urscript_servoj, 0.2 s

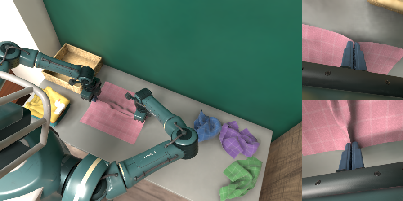R joints 91 43 -115 99 -93 67 -35, 455 -211 812, -1 -1 -100, 100 2 -1, 2. L joints 90 19 -113 91 89 -66 -17, 454 54 813, 1 -1 -100, 100 1 1, 2. Torso joints 370. Base. Camera -14 -397 1911, 46 15 -88, 39 -92 5
servoj([1.5939, 0.7520, -2.0047, 1.7347, -1.6231, 1.1665, -0.6028]) # right
rq_move(250) # right
servoj([1.5759, 0.3344, -1.9742, 1.5959, 1.5586, -1.1574, -0.3001]) # left
rq_move(250) # left
set_torso([0.370])
set_base([0.000, 0.000, 0.0000])

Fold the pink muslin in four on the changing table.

servoj([1.6438, 0.7614, -1.9954, 1.7534, -1.5829, 1.2055, -0.6108]) # right
rq_move(255) # right
servoj([1.6164, 0.3497, -1.9477, 1.6165, 1.5937, -1.1979, -0.3088]) # left
rq_move(255) # left
set_torso([0.371])
set_base([0.000, 0.000, -0.0001])
